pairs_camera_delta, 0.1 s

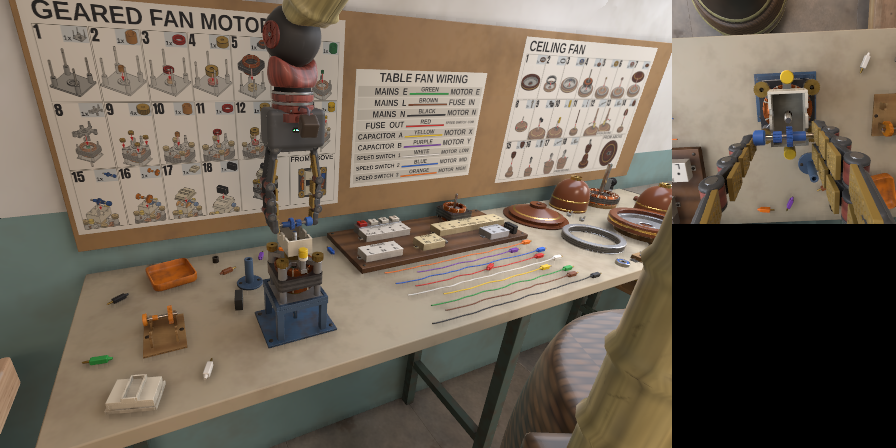R -74 -15 641, -4 91 40, -91 13 -39, 60. Camera 459, 4 -91 -41

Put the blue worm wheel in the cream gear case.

position x=+0 y=+8 z=+3 rotation rx=+0.1 ry=+0.0 rz=+0.1 grip=-11
